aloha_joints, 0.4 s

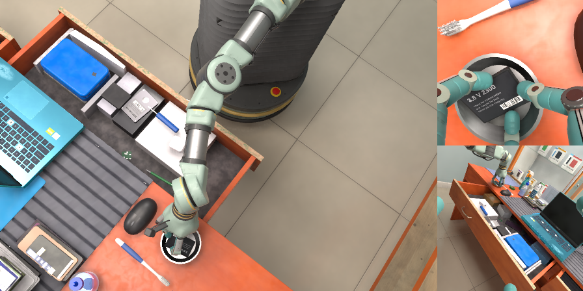R joints 49 34 -6 109 -92 96 -146, 452 -124 401, 2 99 -12, 100 -2 -2, 142, tips 0 -82 147, 71 41 147, -71 41 147. L joints 94 44 104 33 61 73 -134, 432 827 149, 19 32 -93, 81 -59 -3, 37, tips 0 17 144, 28 -13 146, -28 -13 146. Torso joints 195. Camera 437 941 1321, -13 -29 -95, -99 14 9
[1.643, 0.762, 1.822, 0.577, 1.058, 1.277, -2.347, 0.26, 0.000, 0.017, 0.144, 0.028, -0.013, 0.146, -0.028, -0.013, 0.146, 0.849, 0.592, -0.108, 1.896, -1.611, 1.679, -2.549, 1.00, 0.000, -0.082, 0.147, 0.071, 0.041, 0.147, -0.071, 0.041, 0.147, 0.195]

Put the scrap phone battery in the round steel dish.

[1.642, 0.763, 1.823, 0.576, 1.059, 1.277, -2.345, 0.37, 0.000, 0.034, 0.147, 0.029, -0.017, 0.147, -0.029, -0.018, 0.146, 0.849, 0.592, -0.109, 1.895, -1.611, 1.679, -2.549, 1.00, 0.000, -0.082, 0.147, 0.071, 0.041, 0.147, -0.071, 0.041, 0.147, 0.195]
